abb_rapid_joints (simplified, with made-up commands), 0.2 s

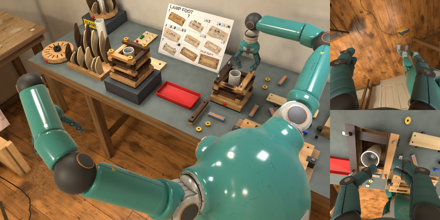R joints 123 93 -109 94 112 -87 163, 443 -431 218, -1 0 -100, -79 -61 1, 36, tips 0 -27 145, 12 26 147, -12 26 147. L joints -7 137 19 77 136 -95 93, 401 457 358, 0 -1 -100, 0 -100 1, 126, tips 0 75 145, 12 -74 147, -12 -74 147. Torso joints 472. Base. Camera -316 449 1112, 60 -34 -73, -53 -84 -5
T_ROB_R: MoveAbsJ [122.9,92.8,-109.3,94.3,111.6,-86.6,163.4], v10, fine, tool0;
T_ROB_R: g_MoveTo 36.1;
T_ROB_R: Set_thumb [0.0,-27.1,145.1];
T_ROB_R: Set_index [11.5,26.1,146.7];
T_ROB_R: Set_middle [-11.5,26.1,146.7];
T_ROB_L: MoveAbsJ [-6.7,137.4,19.3,77.3,135.6,-94.8,93.4], v10, fine, tool0;
T_ROB_L: g_MoveTo 126.1;
T_ROB_L: Set_thumb [0.0,75.1,145.4];
T_ROB_L: Set_index [11.5,-74.1,146.5];
T_ROB_L: Set_middle [-11.5,-74.1,146.5];
Set_torso [472.4];
Set_base [0.0,0.0,0.0];

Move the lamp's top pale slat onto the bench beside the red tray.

T_ROB_R: MoveAbsJ [121.6,95.1,-109.9,91.9,110.5,-86.1,171.1], v200, fine, tool0;
T_ROB_R: g_MoveTo 36.3;
T_ROB_R: Set_thumb [0.0,-27.5,145.3];
T_ROB_R: Set_index [11.5,26.4,146.9];
T_ROB_R: Set_middle [-11.5,26.5,146.9];
T_ROB_L: MoveAbsJ [-6.7,137.5,19.3,77.3,135.6,-94.8,93.3], v10, fine, tool0;
Set_base [-0.1,0.1,0.0];
